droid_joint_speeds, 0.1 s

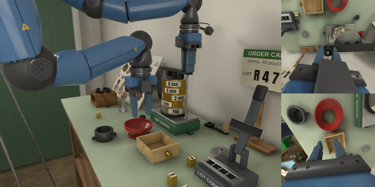R joints -20 4 99 0 -103 116, 438 -85 122, 0 -1 -100, 100 -10 0, 38. L joints -27 52 44 0 -96 -168, 639 -73 251, 0 0 -100, 26 97 0, 28. Torso joints 825. Base. Camera 147 -641 361, 45 85 -27, 88 -47 -2

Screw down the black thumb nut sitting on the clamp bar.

[0.00, 0.00, 0.00, 0.00, 0.00, 0.00, 0.59, 0.00, 0.00, 0.00, 0.00, 0.00, 0.00, 0.54, 0.000, 0.000, 0.000, 0.00]
